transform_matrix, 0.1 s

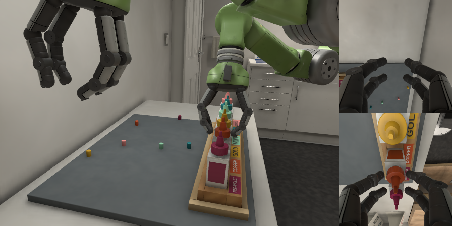R 411 125 153, 2 35 -94, -100 3 -1, 41, tips 18 -28 147, 18 28 147, -18 26 146, -18 -26 146. L 596 383 297, 23 8 -97, 97 4 24, 33, tips 18 24 147, 18 -24 147, -18 -24 146, -18 24 147. Base. Camera 403 651 355, 23 -92 -31, -97 -25 2
right matrix: -0.026 -1.000 0.018 0.411 -0.935 0.031 0.354 0.125 -0.354 -0.008 -0.935 0.153; gripper: 0.041; thumb: 0.018 -0.028 0.147; index: 0.018 0.028 0.147; middle: -0.018 0.026 0.146; ring: -0.018 -0.026 0.146
left matrix: -0.060 0.970 0.234 0.596 0.996 0.042 0.082 0.383 0.070 0.238 -0.969 0.297; gripper: 0.033; thumb: 0.018 0.024 0.147; index: 0.018 -0.024 0.147; middle: -0.018 -0.024 0.146; ring: -0.018 0.024 0.147
base: 0.000 0.000 0.000

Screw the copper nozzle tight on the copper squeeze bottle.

right matrix: 0.415 -0.904 -0.102 0.407 -0.873 -0.428 0.233 0.122 -0.254 -0.007 -0.967 0.150; middle: -0.018 0.028 0.147; ring: -0.018 -0.028 0.147
left matrix: -0.060 0.970 0.234 0.596 0.996 0.042 0.082 0.384 0.070 0.237 -0.969 0.296; index: 0.018 -0.025 0.147
